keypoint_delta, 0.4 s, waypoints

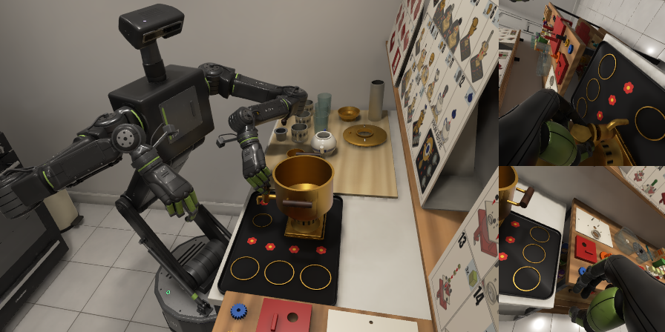R -227 572 665, -1 100 1, 81 1 -58, 18, tips 15 30 124, 23 63 126, 6 63 125, -10 40 66, -21 39 60. L -29 680 871, 48 87 -12, 24 0 97, 8, tips 15 -30 124, 15 -62 125, 7 -45 62, -10 -43 56, -22 -42 51. Base. Camera 827, -7 56 82, 99 12 0

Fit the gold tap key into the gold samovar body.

R500500500496500503503500497t500500499i500500500m500500500r500500500l500500500 L500503500499500492503501507t501489497i502514495m500500500r500500500l501500500 B500500500
